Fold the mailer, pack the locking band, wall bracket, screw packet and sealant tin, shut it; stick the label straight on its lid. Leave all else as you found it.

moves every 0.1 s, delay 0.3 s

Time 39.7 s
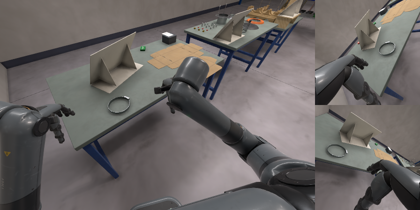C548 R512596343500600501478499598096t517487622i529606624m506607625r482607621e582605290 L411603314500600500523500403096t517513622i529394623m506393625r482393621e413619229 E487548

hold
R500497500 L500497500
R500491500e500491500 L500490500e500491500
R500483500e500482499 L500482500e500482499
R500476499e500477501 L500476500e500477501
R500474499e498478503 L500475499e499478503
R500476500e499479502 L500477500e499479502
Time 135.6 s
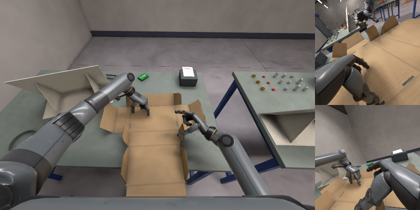C552 R527636326413548509498478597070t517488622i529605624m506544575r487540566e587613210 L473661362497598480400498508055t516503623i528407625m506456575r487460567e425592296 E500552

R498519499 Lt501497501
R499516501 Lt501496501
R499514502
R499513502
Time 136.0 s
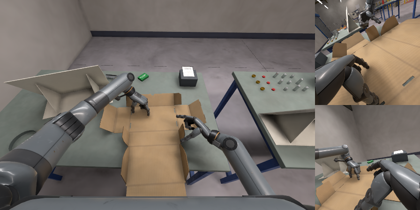C552 R528642322415552508495476597071t517487621i529605624m506544575r487540566e587612209 L473661362497598480400498508056t517503623i528407625m506456575r487460567e425592296 E500552

R499510505 Lt501495501
R499505509
R500500509
R500495508499500500500 Lt501494501
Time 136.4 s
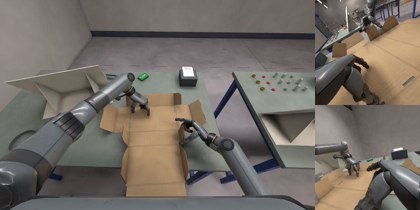C552 R528648323415552508495476597071t517487621i529605624m506544575r487540566e586613210 L473661362496598480400498508056t517503623i528406625m506456575r487460567e425592296 E500552

R500493509499501501500
R500492511498501503500 Li500498501
R501492513498501505500
R501491516499501505500 Lt501494501
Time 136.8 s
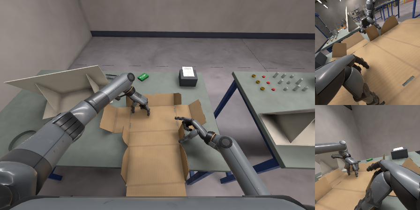C552 R528647326414551508495477597071t517487621i529605624m506544575r487540566e586614213 L473661362496598480400498508056t517503623i528406625m506456575r487460567e425592296 E500552

R501492517499501505500t500501501
R501494517499501505500
R501497512499501503500 Lt501494501
Rt499506502 Li500498499
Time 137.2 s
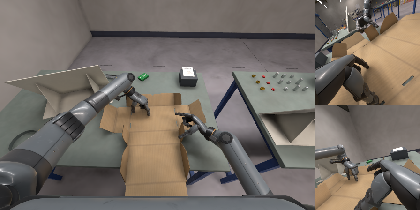C552 R528642332411545508498479598073t517485621i529605624m506544575r487540566e586615218 L473661362497598480400498508055t517502624i528406626m506456575r487460567e425592297 E500552

Rt499507502
R500501503t499508502
Rt498508502
Lt501493501i500499500
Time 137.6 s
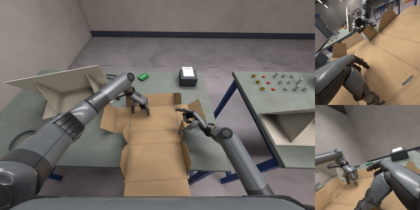C552 R528641334410542508500480598075t518483620i529605624m506544575r487540566e586616219 L473661362496598480400498508055t517502624i528406625m506456575r487460567e425592297 E500552

hold
hold
R500502503
Rt498504500
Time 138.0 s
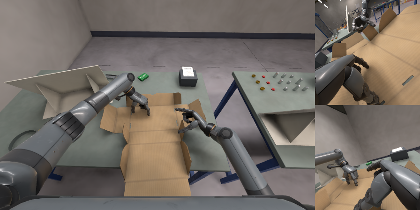C552 R528641334410542508500480598070t518488622i529605624m506544575r487540566e586616219 L473661362496598480400498508055t517502624i528406625m506456575r487460567e425592297 E500552

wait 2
Rt498503501
Lt500493500i500500499
Li500501500
Rt498505501 Li500501500
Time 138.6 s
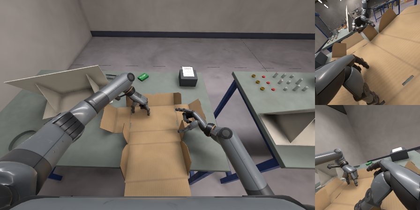C552 R528641334410542508500480598068t518490622i529605624m506544575r487540566e586616219 L473661362496598480400498508055t517502624i528405625m506456575r487460567e425592297 E500552

Li500501501
Rt497504501 Lt500492501
hold
hold
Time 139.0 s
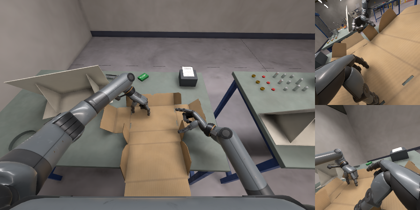C552 R528641334410542508500480598068t518490622i529605624m506544575r487540566e586616219 L473661362496598480400498508055t517502623i528405624m506456575r487460567e425592297 E500552

Rt498503500
hold
Li500502501
hold
Lt501492502
Lt500491502
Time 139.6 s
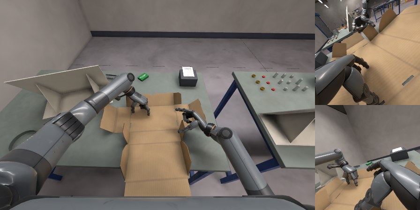C552 R528641334410542508500480598068t517490622i529605624m506544575r487540566e586616219 L473661362496598480400498507055t517502623i528405625m506456575r487460567e425592296 E500552

hold
hold
hold
hold
Li500502500
